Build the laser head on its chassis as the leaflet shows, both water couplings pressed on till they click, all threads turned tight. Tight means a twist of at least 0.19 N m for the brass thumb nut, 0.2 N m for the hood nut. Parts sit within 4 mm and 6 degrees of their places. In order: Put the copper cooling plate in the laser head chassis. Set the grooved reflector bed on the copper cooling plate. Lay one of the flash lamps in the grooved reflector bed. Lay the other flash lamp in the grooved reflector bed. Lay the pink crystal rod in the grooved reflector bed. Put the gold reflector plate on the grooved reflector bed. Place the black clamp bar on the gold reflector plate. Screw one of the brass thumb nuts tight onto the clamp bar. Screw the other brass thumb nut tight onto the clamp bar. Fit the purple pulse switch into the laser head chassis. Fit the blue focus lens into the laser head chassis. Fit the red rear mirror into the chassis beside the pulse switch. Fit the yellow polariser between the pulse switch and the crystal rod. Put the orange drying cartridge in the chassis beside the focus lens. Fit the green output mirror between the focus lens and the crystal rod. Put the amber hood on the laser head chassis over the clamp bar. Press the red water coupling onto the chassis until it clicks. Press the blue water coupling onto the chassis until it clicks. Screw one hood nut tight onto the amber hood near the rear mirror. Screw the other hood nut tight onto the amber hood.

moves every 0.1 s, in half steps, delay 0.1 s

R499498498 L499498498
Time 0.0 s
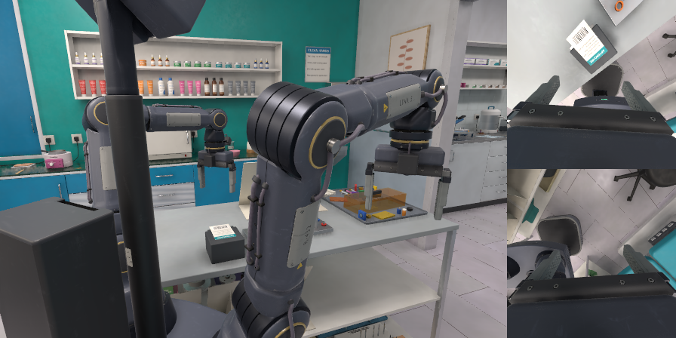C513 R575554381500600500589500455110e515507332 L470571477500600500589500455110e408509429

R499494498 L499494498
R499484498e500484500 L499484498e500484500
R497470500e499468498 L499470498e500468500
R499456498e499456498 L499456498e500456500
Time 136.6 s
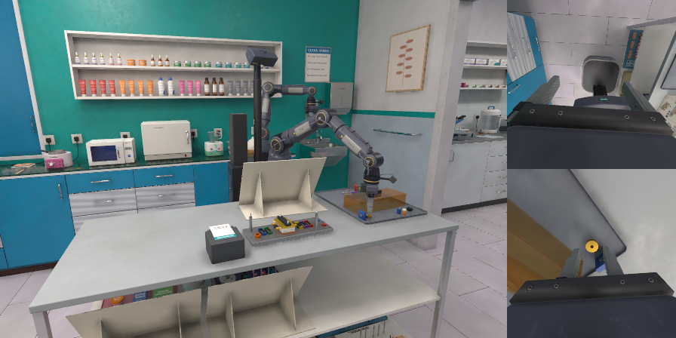C513 R633623555500600500471500404039e591520605 L605540771500600500527500404110e528478785

hold
R497504500500484500496
R497510500500470500500
R497514500500462500500
R497514500500464500500
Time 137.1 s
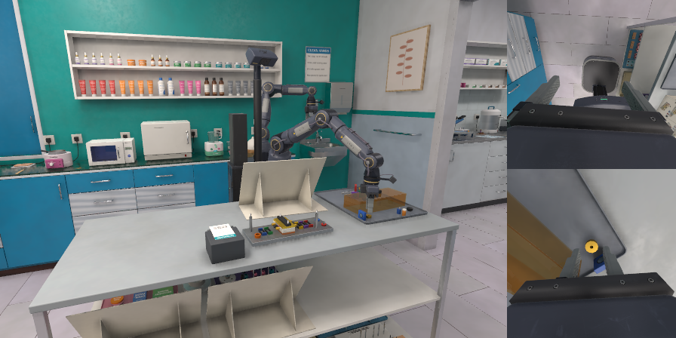C513 R633625555500600500484500401039e591521604 L605541771500600500527500404110e528478785

R497520500500476500500
R497526500
R499526502
R499520502
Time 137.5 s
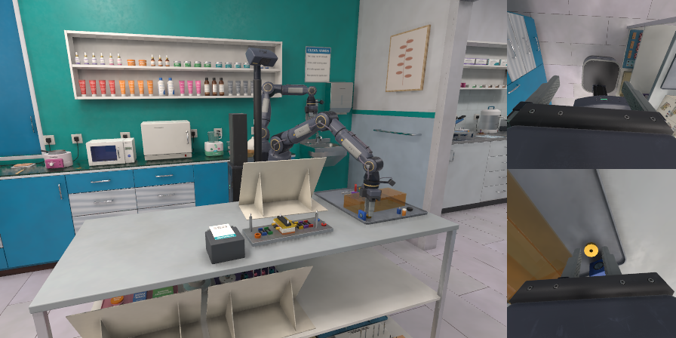C513 R633630555500600500498500400035e591525602 L605540771500600500527500404110e528478785

hold
R496502502
hold
R497498500498500499482
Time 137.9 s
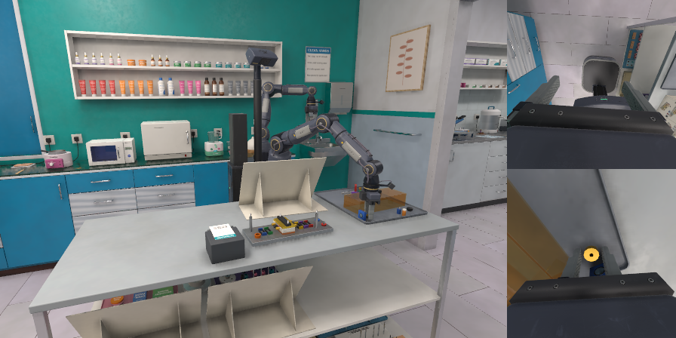C513 R633632555500600500498500400035e592526602 L605540771500600500527500404110e528478785

hold
R499498502500500500500
hold
hold
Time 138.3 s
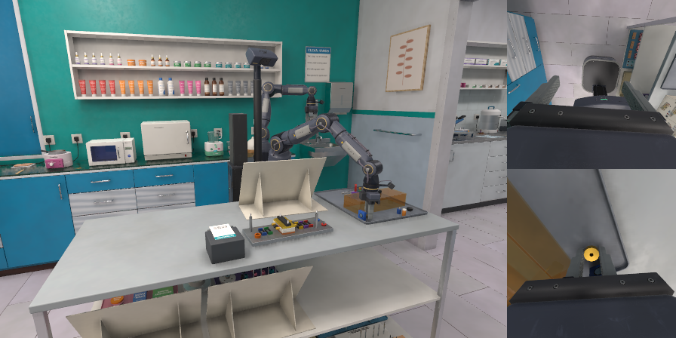C513 R633632555500600500498500400025e592526602 L605541771500600500527500404110e528478785

hold
hold
R497498500500500500490
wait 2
R497470500500498500500
R494442501500496500500
R480412497498490499500
R460402493500486500500
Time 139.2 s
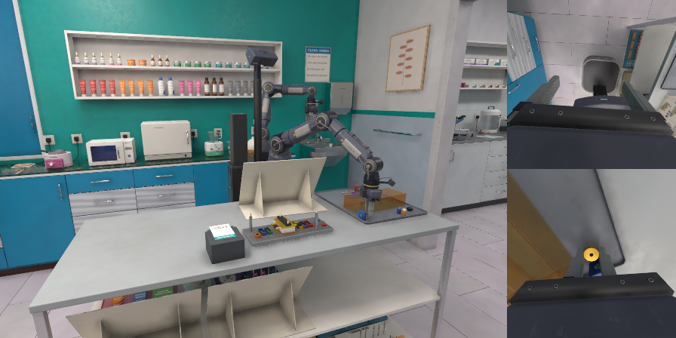C513 R633625555500600500500500400025e589519604 L605540771500600500527500404110e527478785

R434406485500482500500
R413428480500482500500
R396452475500482500500
R389468475502482501500
